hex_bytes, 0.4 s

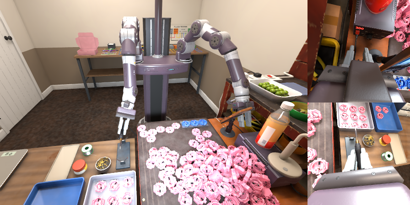R -162 510 509, -16 70 -70, -93 -35 -13, 17. L 497 501 560, 7 79 -61, -99 -1 -12, 30. Base. Camera 1303, 0 54 84, 100 0 0

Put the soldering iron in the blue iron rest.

7AC7E0859800800800FEC800800800800800800AE4800800800
